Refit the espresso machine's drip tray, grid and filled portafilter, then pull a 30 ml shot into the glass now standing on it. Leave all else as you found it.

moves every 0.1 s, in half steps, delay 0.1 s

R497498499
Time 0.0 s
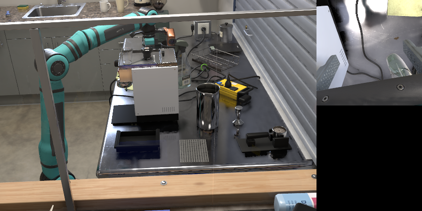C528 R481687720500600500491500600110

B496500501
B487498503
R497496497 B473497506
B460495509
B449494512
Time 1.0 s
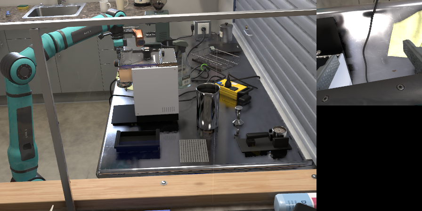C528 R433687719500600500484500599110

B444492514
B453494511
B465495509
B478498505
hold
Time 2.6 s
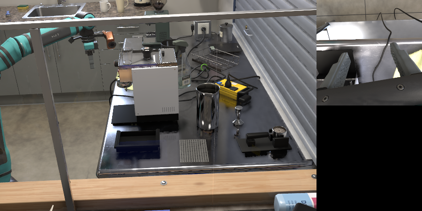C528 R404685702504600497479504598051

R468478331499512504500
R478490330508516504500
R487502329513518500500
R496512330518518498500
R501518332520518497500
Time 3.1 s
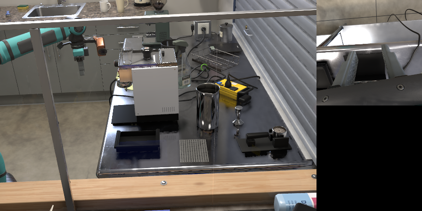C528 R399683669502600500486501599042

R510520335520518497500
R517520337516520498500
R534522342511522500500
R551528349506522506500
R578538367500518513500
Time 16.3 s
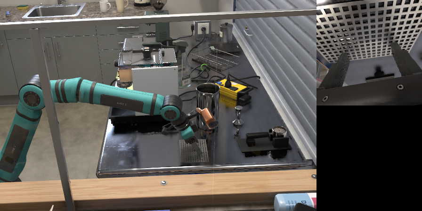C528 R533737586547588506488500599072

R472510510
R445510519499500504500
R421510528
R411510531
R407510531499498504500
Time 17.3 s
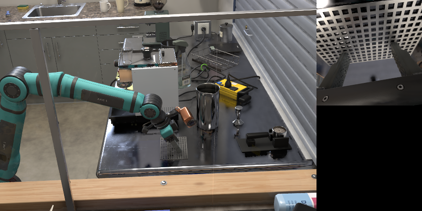C528 R508738593545589506488500599072

R405510531500498506500
R407510531
R407510531499498504500
R407510531
R405510531499500504500
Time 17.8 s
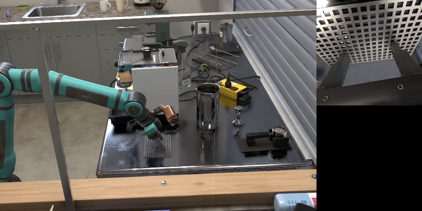C528 R491738599544590506487500599072

R405510531500498506500
R405510531
R405510531
R405510531499498504500
R404510529
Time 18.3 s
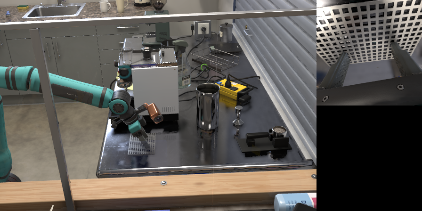C528 R474738604542590506487500599072

R406510529499498504500
R406510529
R404510529500498506500
R405510531
R404510529
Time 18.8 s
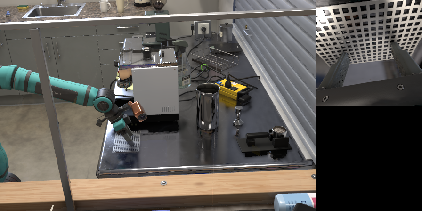C528 R457738609541591506486500599072

R406510529499498504500
R406510529
R411510529
R433510521
R458510513
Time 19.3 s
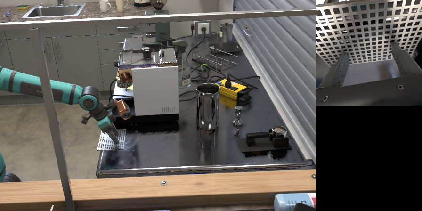C528 R440738615540591506485500599072

hold
hold
hold
hold
R492484501498496505460
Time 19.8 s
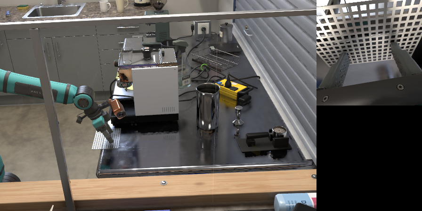C528 R436738616540592506485500599072

R488460502494490506500
R474448505485474512500
R460446506474456517500
R445464507464440525500
R438480505458430532500
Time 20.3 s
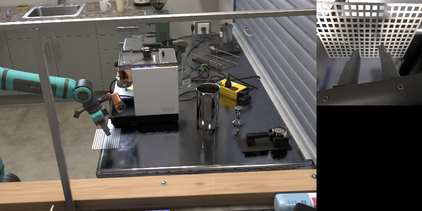C528 R431731616531595502466509594032

R434492506457426534500
R434496504455424535500
R436498504456424537500
R437496501456426537500
R439496500456426537500
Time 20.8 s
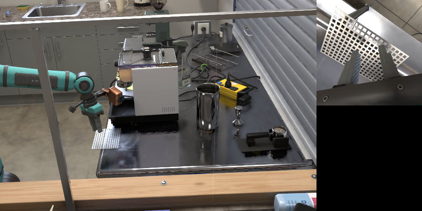C528 R419730617512598483422520560032

R439496502456426537500
R443496501456426539500
R448498501455428541500
R456502501454432544500
R464506500450436545500
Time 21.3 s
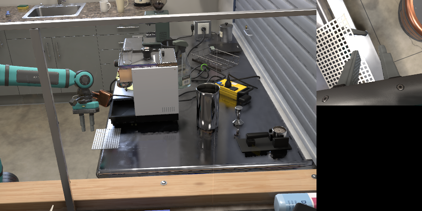C528 R409730617502590457401507510032

R473510501448438546500
R479512501447440548500
R482516502445442549500
R486516503443444550500
R488516502443444550500
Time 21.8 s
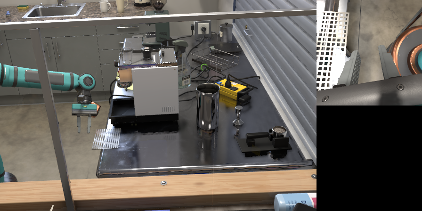C528 R404733618500569428408472473032

R491514503443444550500
R496514506443444550500
R501514508443444548500
R506514511443442548500
R508514512443442548500
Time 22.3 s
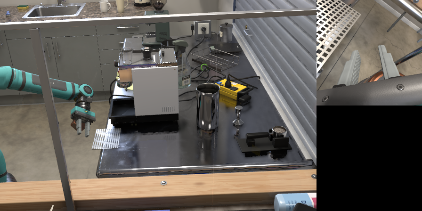C528 R404736619514539409437432461032

R513514512444442547500
R520514514443444548500
R527512518443444548500
R533508520442444546500
R538502523442444546500
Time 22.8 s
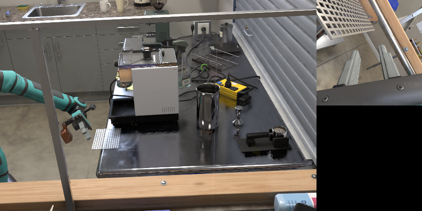C528 R408739622542512410477405477032

R538498523443446543500
R529496517458460532500
hold
hold
hold
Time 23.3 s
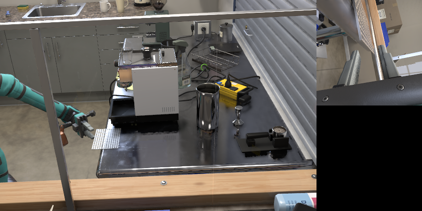C528 R414739625562500422500400500032

hold
R497498499500500500500
hold
R499498498
R508498487
R519498474
R527498463
R530498458
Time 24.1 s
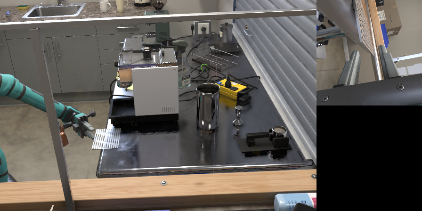C528 R415739623562500422500400500032

R532498457
R530498458
R521498469
hold
hold
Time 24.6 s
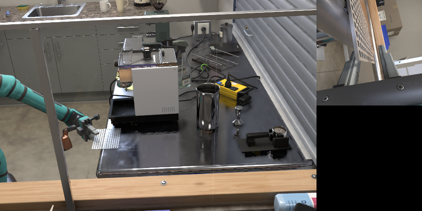C528 R421739616562500422500400500032

hold
R497498499500500500468
hold
hold
hold
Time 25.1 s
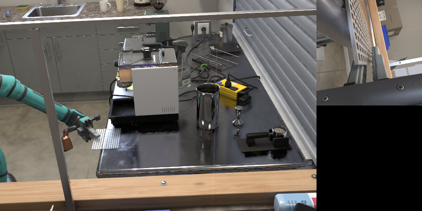C528 R421739616562500422500400500003

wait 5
R499498498
R499498496
hold
hold
R499498498
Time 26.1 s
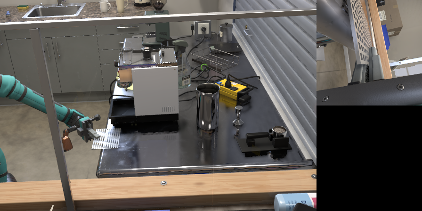C528 R421739615562500422500400500003

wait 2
R499482498
R497464499
R497440499
R497424499
R497410499
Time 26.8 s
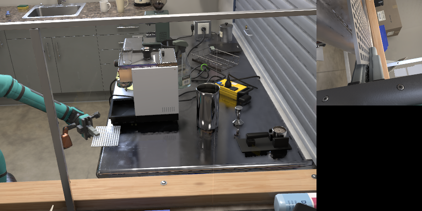C528 R421732615562500422500400500003

R497408499
R497428499
hold
R500482500
hold
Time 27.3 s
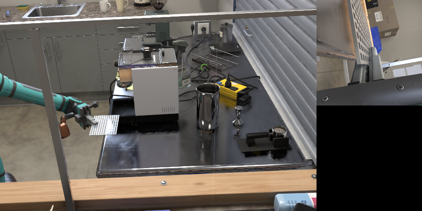C528 R421720615562500422500400500003

hold
hold
R502496537500498500500
R506496578
R510496613
R513496627500498500500
